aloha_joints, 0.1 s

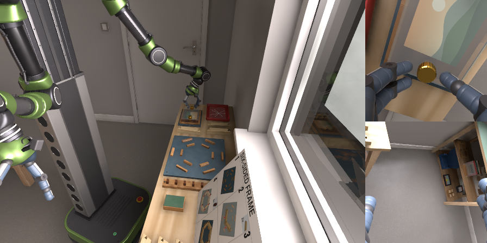R joints 52 -17 135 22 -109 22, 347 -472 317, 53 -50 -68, 8 -77 63, 126, tips 0 -75 146, 12 74 147, -12 74 147. L joints 50 27 43 -11 -108 -15, 356 577 59, 0 2 -100, -82 -57 -1, 34, tips 0 26 145, 12 -25 147, -12 -25 147. Torso joints 792. Base. Camera 806 -595 722, -34 77 -53, 91 41 0
[0.867, 0.473, 0.748, -0.185, -1.882, -0.259, 0.27, 0.000, 0.026, 0.145, 0.012, -0.025, 0.147, -0.012, -0.025, 0.147, 0.908, -0.292, 2.360, 0.379, -1.903, 0.393, 1.00, 0.000, -0.075, 0.146, 0.012, 0.074, 0.147, -0.012, 0.074, 0.147, 0.792, 0.000, 0.000, 0.000]

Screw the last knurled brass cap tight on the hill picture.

[0.958, 0.474, 0.748, 0.202, -1.888, 0.293, 0.27, 0.000, 0.025, 0.145, 0.012, -0.025, 0.147, -0.012, -0.026, 0.146, 0.909, -0.292, 2.361, 0.378, -1.903, 0.392, 1.00, 0.000, -0.075, 0.146, 0.012, 0.074, 0.147, -0.012, 0.074, 0.147, 0.792, 0.000, 0.000, 0.000]
